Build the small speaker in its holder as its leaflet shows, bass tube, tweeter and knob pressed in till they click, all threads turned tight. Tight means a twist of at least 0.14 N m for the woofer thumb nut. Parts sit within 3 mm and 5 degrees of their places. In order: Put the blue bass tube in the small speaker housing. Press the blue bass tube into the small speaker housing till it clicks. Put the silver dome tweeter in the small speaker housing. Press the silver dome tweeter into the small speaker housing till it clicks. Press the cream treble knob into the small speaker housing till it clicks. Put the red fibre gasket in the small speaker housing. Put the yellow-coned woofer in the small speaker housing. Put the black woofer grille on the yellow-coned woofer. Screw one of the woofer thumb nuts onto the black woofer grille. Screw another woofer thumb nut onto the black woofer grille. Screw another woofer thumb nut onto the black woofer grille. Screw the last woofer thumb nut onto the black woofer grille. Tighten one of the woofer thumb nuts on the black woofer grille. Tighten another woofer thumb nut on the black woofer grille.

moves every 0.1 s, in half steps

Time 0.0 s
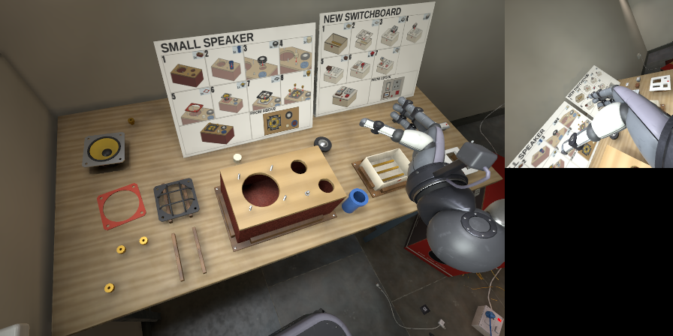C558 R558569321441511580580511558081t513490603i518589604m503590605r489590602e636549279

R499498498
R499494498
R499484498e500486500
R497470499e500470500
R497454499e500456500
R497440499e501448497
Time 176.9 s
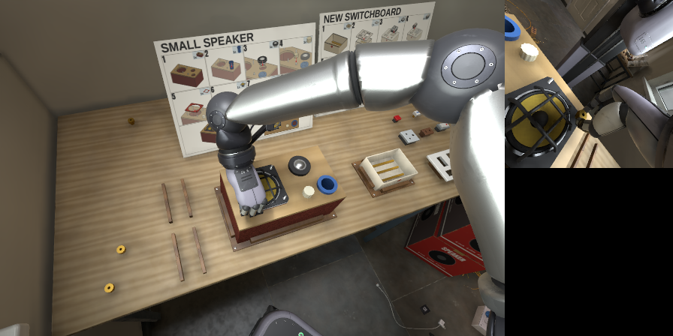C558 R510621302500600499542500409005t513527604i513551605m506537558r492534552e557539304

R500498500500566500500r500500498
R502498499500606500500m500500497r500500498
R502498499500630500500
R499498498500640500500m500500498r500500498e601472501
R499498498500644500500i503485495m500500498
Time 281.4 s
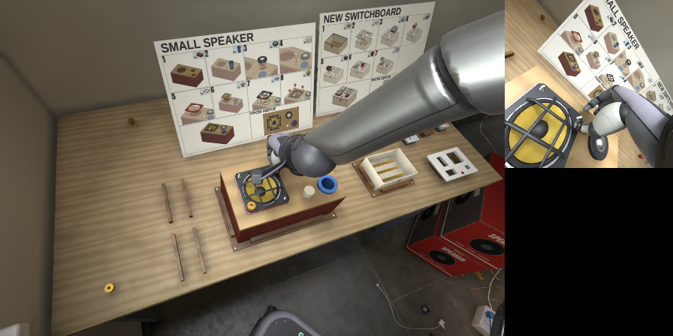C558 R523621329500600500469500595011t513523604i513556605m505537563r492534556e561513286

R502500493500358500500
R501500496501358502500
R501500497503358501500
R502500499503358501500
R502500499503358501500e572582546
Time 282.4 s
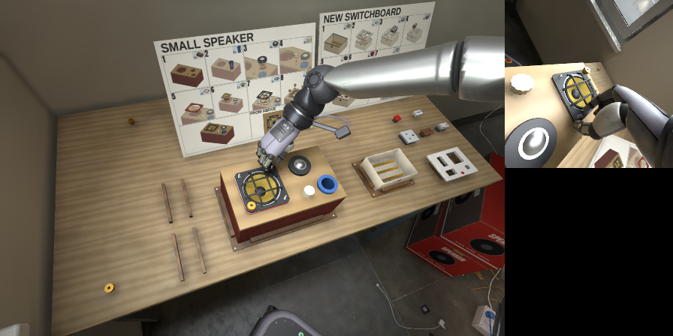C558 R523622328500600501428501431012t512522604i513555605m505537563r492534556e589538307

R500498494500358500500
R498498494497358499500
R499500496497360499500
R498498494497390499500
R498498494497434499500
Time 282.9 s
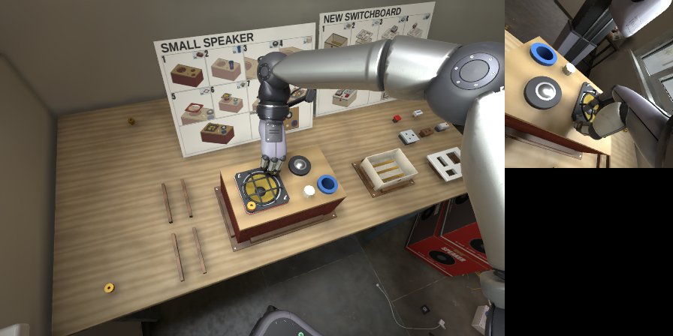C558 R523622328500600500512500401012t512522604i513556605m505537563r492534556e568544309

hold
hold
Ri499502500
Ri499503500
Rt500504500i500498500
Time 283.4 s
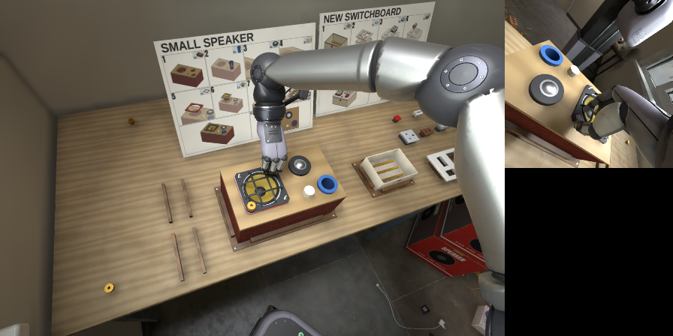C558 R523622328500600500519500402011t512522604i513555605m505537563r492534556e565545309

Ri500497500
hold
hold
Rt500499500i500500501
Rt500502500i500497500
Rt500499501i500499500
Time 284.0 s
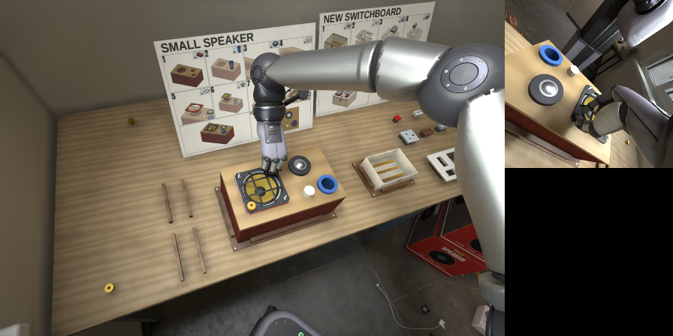C558 R523622328500600500519500402005t513526604i513551606m505537563r492534556e565545309

R501498497t500501501
R501498497500512500500i500501500
R501498497500552500500t500501500i500501500
R502498499500596500500
R502498499500626500500e594478500
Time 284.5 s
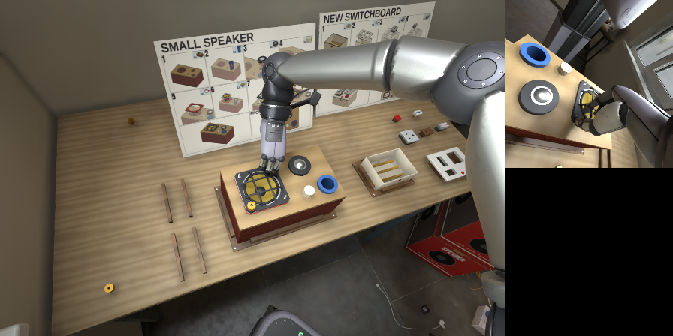C558 R523622328500600500486500401005t513527605i513551605m505537563r492534556e570544309

R502498499500638500500
R501498496500640500500
R499498496501642502500
R498498494499642503500
R499498496499642503500
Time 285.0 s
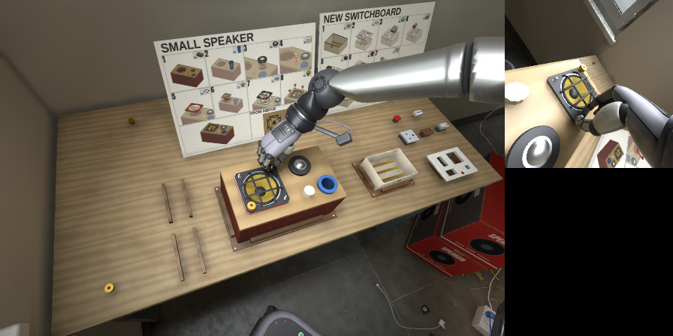C558 R523622328501600500409501458005t513527605i513551605m505537563r492534556e591537306

R499498498499642503500
R500496500501644502500
R501496502500644500500
R503498501502644499500
R503498501502642499500e377430449
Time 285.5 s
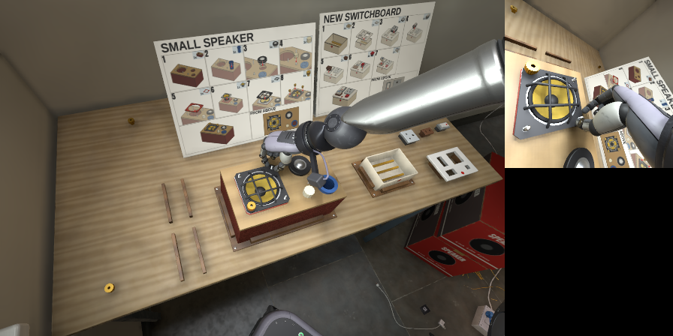C558 R523622328500600499416501555005t513527605i513551605m505537563r492534556e585520297

R504500501502640499500
R504500499502636499500
R504500499501632497500e329476416
R499500498504624499500e344494417
R495500498502618499500e394510449
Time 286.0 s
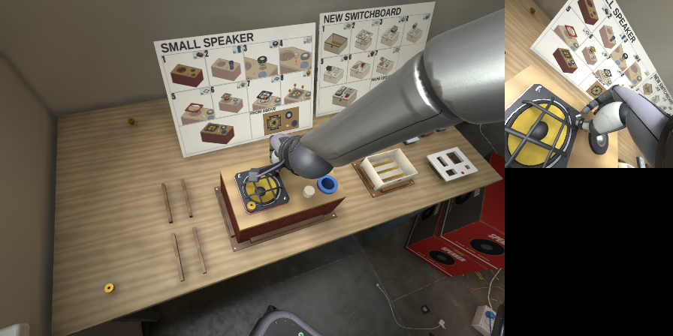C558 R524622328500600500496500600005t513527605i513551605m505537563r492534556e555512282

R496500495502616499500
R500502494498624501500
R501502491498634501500
R498502490496640501500
R498500488496622499500
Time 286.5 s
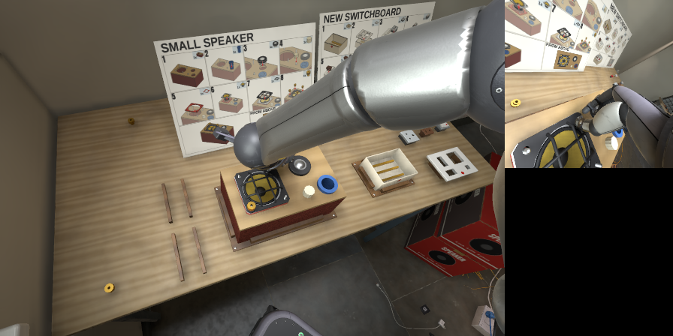C558 R523622328499600501576500565005t513527605i513551605m505537563r492534556e545519283

R498500490496580499500
hold
hold
hold
hold
hold
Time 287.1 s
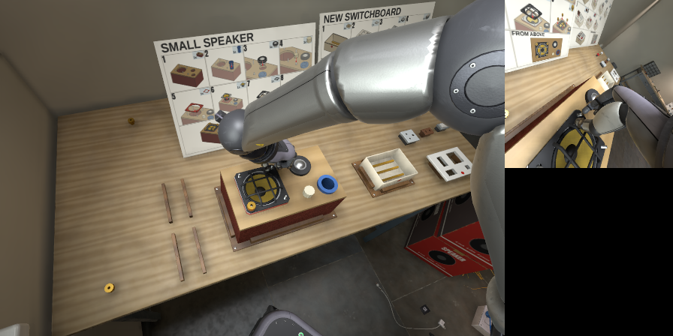C558 R523622328500600500590500543005t513527605i513551605m505537563r492534556e543523287

hold
hold
R500498500
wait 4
Rt500495500i499505500
hold
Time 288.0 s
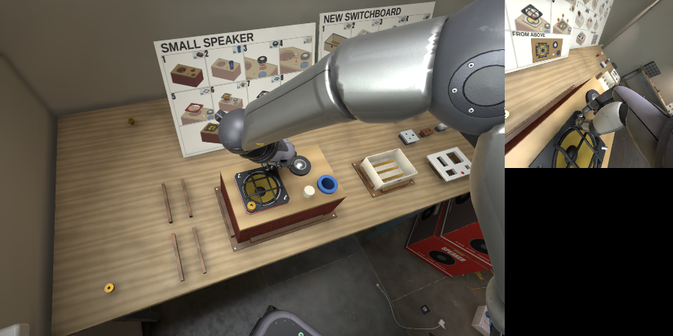C558 R523622328500600500590500544006t513526605i513552605m505537563r492534556e543523287

hold
Ri500502500
Rt500497500
Rt500496500
R499498496502480499500
R499498498502438499500t500495501
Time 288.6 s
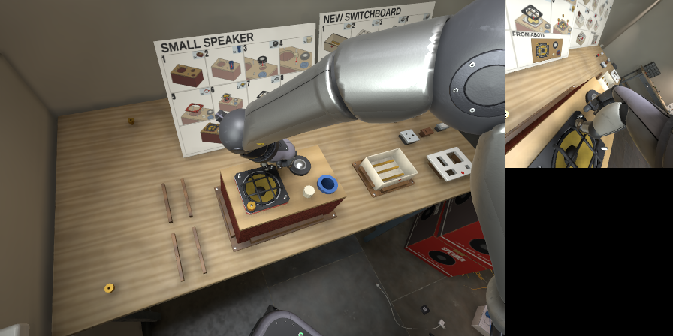C558 R523622328500600500589500546010t513524604i513556605m505537563r492534556e543523287

R499496498502396499500e515456467
R499496498500370500500t499495501
R500496494500366500500t498495501
R499498492500374500500e510462458
R501500491497384499500t500501500e531472486
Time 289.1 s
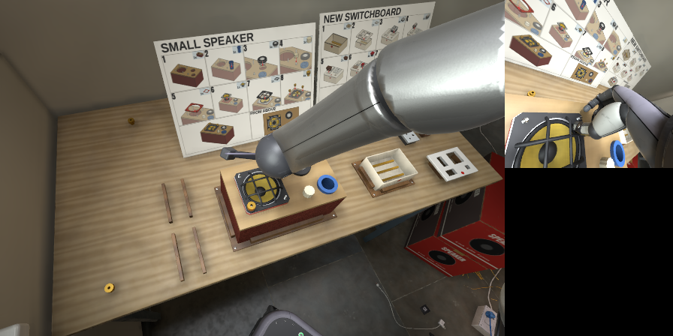C558 R523622329499600501528499596015t512519605i513556605m505537563r492534556e547514280

R503502490497384497500e590484537
R502500493497378499500t500502499e643500576
R502500495498368501500t499500500
R499500498501362502500
R499500496501358502500
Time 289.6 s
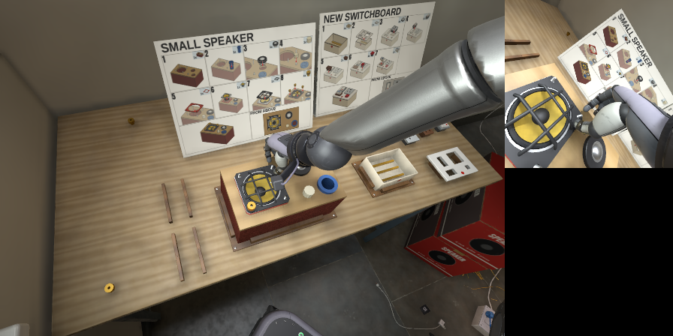C558 R523622328500600499444501583012t513522604i513556605m505537563r492534556e571514291

R499500498503358501500
R500500500503358501500
R503500501503358501500e581584547
R503500501501358502500
R502498499501358502500
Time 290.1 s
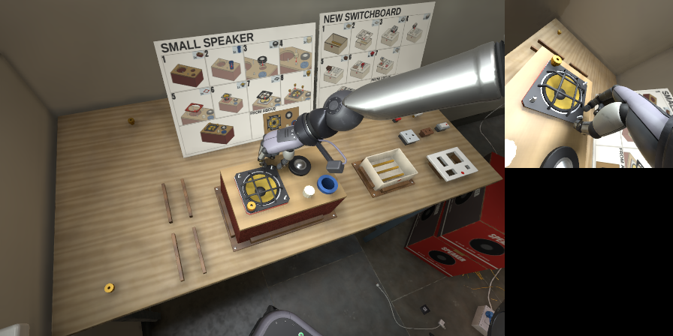C558 R523622328500600500400500496012t513522605i513556605m505537563r492534556e592529302

R502498499500358500500
R504498499500358500500i500501500e439558537
R502500495497358499500
R500498494498358501500
R497498492497358499500
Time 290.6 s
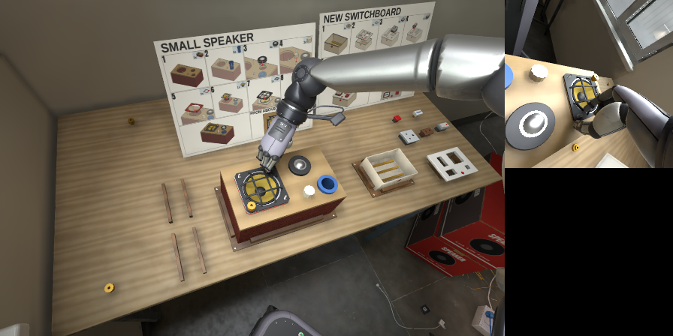C558 R523622329500600501450501413012t513522605i513556605m505537563r492534556e581541309

R498498494497358499500
R498498494497386499500e417526501
R498498494497430499500
hold
R503498497500490500500
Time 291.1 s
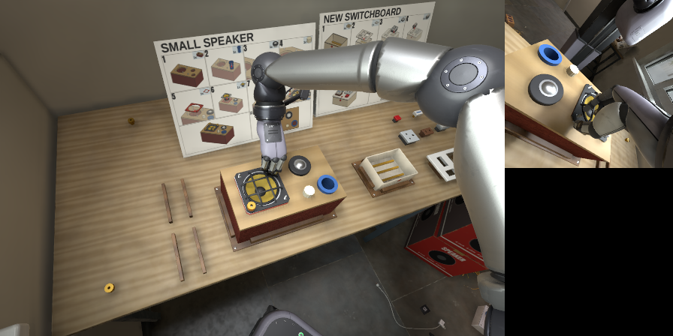C558 R523622328501600499518499402012t513522605i513556605m505537563r492534556e566545309

hold
hold
Rt500505500i500497501
Rt500505499i500498500m500500499r500500499
Rt501511497i501491497m500500498r500500498
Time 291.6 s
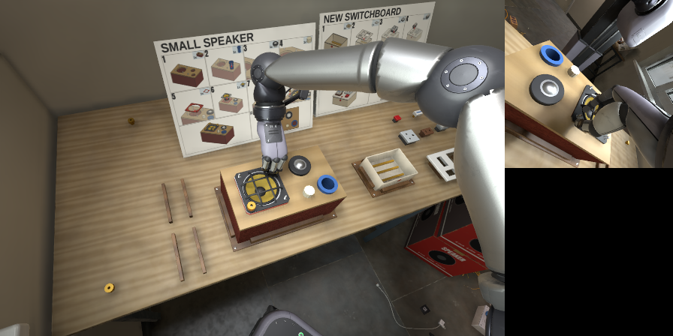C558 R523622328500600500519499402007t513526604i513553605m505537562r492534555e566545309

Rt501516495i502485495m500500497r500500497
R499498498500510500500t501516495i502485495
R499498498502550499500t499495502i499505502m500500501r500500502
R501500497502592499500t500498501i500503501m500500501r500500501
R502500499500624500500i500501501m500500499r500500499
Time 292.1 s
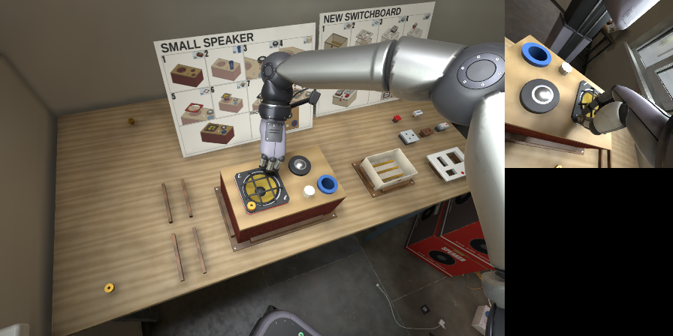C558 R523622328501600501488501401000t513533603i514547603m505537561r492534554e570544309

R502498499501636502500t500493502i499505502m500500501r500500501
R501498497499642503500t500492502
R501498496499618503500i499506502
R498498494498574501500t500498500i500502500
R497498497498534501500
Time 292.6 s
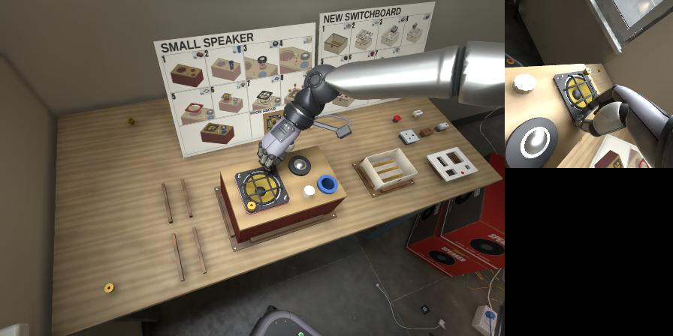C558 R523622328500600500421500439006t513526604i513552606m505537562r492534555e590540308

Rt500501500
hold
hold
Rt500497500i499503500
R499498496t500495500i499505500
R499500496500490500500
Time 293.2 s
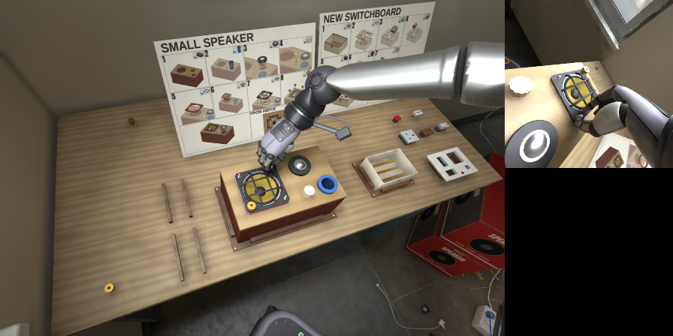C558 R523622328500600500419500441009t513524604i513554605m505537562r492534555e591540307

R499500496500482500500
hold
R499498498502490499500i500503501
hold
hold
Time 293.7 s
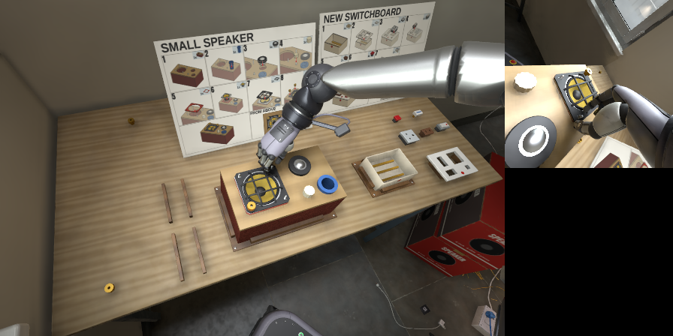C558 R523622328500600500424500435012t513522604i513555605m505537562r492534555e590541308

Ri499503500
Ri499504500
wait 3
R497496497500492500500i499504501
R497496497500454500500
R497498497500412500500i499505501
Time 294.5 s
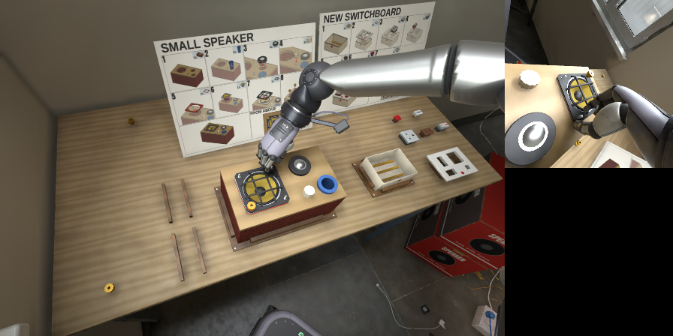C558 R523622328500600501434501425012t513522604i513556605m505537562r492534555e588541308

R497500497500378500500
R497500497498364501500
R499500496498358501500i500501500
R501498496497358499500i500498499
R502498493499356498500
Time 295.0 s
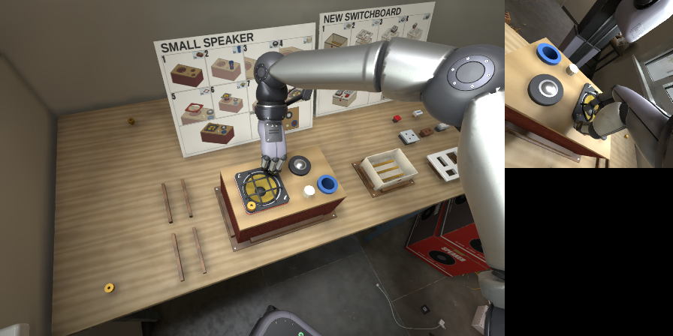C558 R523622328499600500524500403012t513522604i512556605m505537562r492534555e568545309

R502498493499360498500
R501498496500382500500i500501500
R499498498499408498500i500501501
R501498497500428500500e496504501
R501500496500436500500e528534518
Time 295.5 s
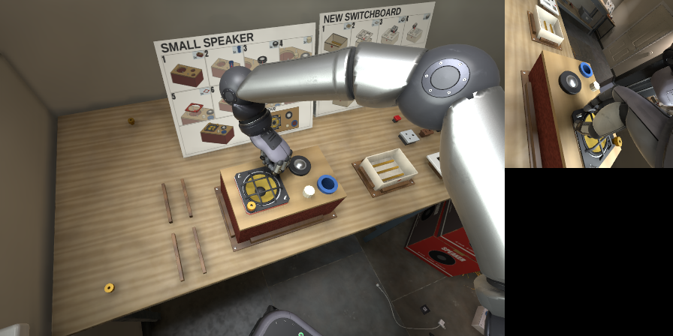C558 R523622328500600499583500444013t513522604i513557606m505537562r492534555e558544307

R500500494500442500500e552574532
R499498498502450499500e559600532
R501496502503464501500e554608525
R502494506504478501500e537582514
R503494503
